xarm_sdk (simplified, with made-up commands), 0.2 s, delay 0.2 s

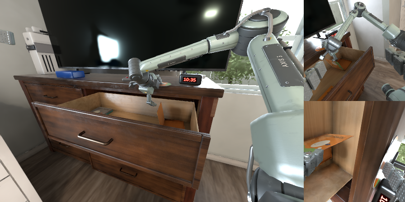R 562 -407 230, 37 -73 -57, 25 -51 82, 116. L 434 46 435, -26 -95 -20, -96 27 -3, 116. Camera 143 -55 389, 75 -56 -34, -60 -80 0
right.set_servo_cartesian([561.7, -407.2, 229.8, 124.8, -0.1, 26.6])
right.set_gripper_position(850)
left.set_servo_cartesian([433.9, 46.0, 434.7, -172.7, -78.4, -112.7])
left.set_gripper_position(850)

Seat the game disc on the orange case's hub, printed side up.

right.set_servo_cartesian([562.5, -404.4, 272.5, 125.3, 0.1, 26.6])
right.set_gripper_position(506)
left.set_servo_cartesian([434.3, 46.0, 434.9, -172.8, -78.4, -112.5])
